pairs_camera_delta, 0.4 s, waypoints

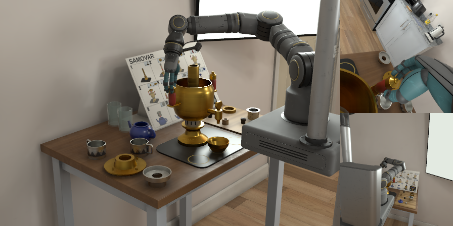R 7 -84 1656, 0 94 35, -30 33 -89, 33, tips 12 17 104, 20 62 105, 5 63 105. Base. Camera 730, -1 -94 -35

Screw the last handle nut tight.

position x=+0 y=+0 z=-1 rotation rx=+0.0 ry=-19.2 rz=-7.4 grip=+1 thumb thumb_x=+0 thumb_y=+0 thumb_z=+0 index index_x=+0 index_y=+0 index_z=+0 middle middle_x=+0 middle_y=+0 middle_z=+0
